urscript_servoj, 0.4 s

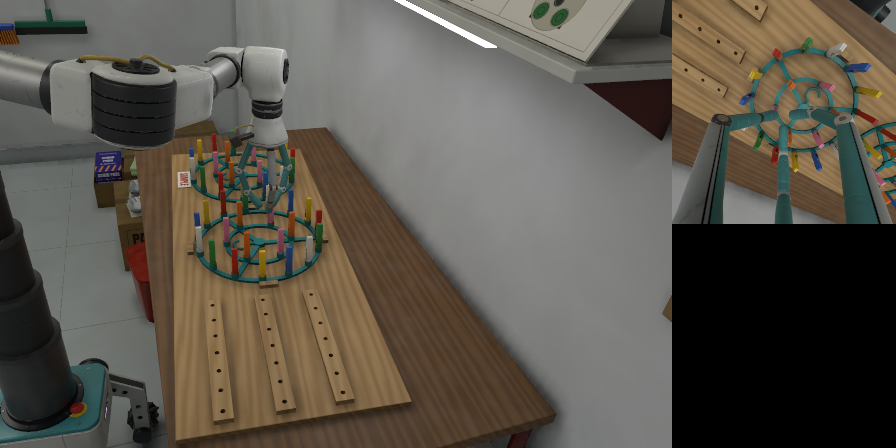R joints 86 33 -96 102 84 -84 -24, 576 -97 152, 0 -3 -100, -7 100 -3, 18, tips 0 -16 199, 14 7 198, -13 7 198. Torso joints 490. Base. Camera 436 -1111 769, 24 81 -54, 97 -24 7
servoj([1.5045, 0.5695, -1.6821, 1.7833, 1.4723, -1.4665, -0.4148])
rq_move(228)
set_thumb([0.000, -0.016, 0.199])
set_index([0.014, 0.007, 0.198])
set_middle([-0.013, 0.007, 0.198])
set_torso([0.490])
set_base([0.000, 0.000, 0.0000])

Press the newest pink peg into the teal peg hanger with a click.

servoj([1.5849, 0.6082, -1.6134, 2.0358, 1.5642, -1.5661, -0.2115])
rq_move(160)
set_thumb([0.000, -0.038, 0.199])
set_index([0.034, 0.020, 0.199])
set_middle([-0.033, 0.019, 0.199])
